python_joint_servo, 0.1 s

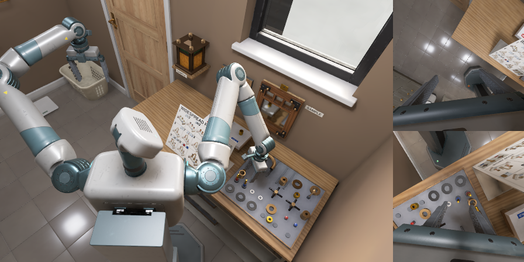R joints 111 9 128 135 100 49 -60, 298 -479 152, -2 8 -100, 98 20 0, 68. L joints 129 45 -112 89 -63 98 -139, 605 322 514, 0 0 -100, 0 -100 0, 128. Torso joints 823. Base. Camera -328 -185 1279, 63 -1 -78, 2 -100 2
right.servo_j([1.932, 0.151, 2.235, 2.358, 1.737, 0.856, -1.056])
right.gripper.move(0.068)
left.servo_j([2.255, 0.777, -1.948, 1.555, -1.102, 1.704, -2.423])
left.gripper.move(0.128)
torso.move(0.823)
base.move(0.000, 0.000, 0.000)

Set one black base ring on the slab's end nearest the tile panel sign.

right.servo_j([1.873, 0.130, 2.233, 2.396, 1.821, 0.895, -1.375])
left.servo_j([2.255, 0.776, -1.947, 1.553, -1.101, 1.705, -2.424])
